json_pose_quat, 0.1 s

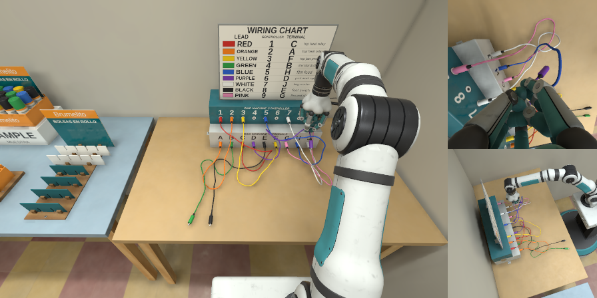R 669 -152 1032, -6 0 -100, -33 94 2, 15, tips 0 25 105, 10 -6 148, 4 10 148, 5 -11 125, 24 10 79. Base. Head 0 45. Camera 24 186 1557, 71 0 -71, 0 -100 0
{"arm": {"position": [0.669, -0.152, 1.032], "rotation": [0.028, 0.166, -0.986, -0.005], "gripper": 0.015, "thumb": [0.000, 0.025, 0.105], "index": [0.010, -0.006, 0.148], "middle": [0.004, 0.010, 0.148], "ring": [0.005, -0.011, 0.125], "little": [0.024, 0.010, 0.079]}, "base": [0.000, 0.000, 0.000], "head": [0.001, 0.785]}

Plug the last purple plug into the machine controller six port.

{"arm": {"position": [0.673, -0.156, 1.031], "rotation": [0.024, 0.153, -0.988, -0.005], "gripper": 0.022, "thumb": [0.000, 0.028, 0.099], "index": [0.007, -0.002, 0.147], "middle": [0.005, 0.007, 0.146], "ring": [0.012, -0.017, 0.113], "little": [0.021, 0.007, 0.092]}}
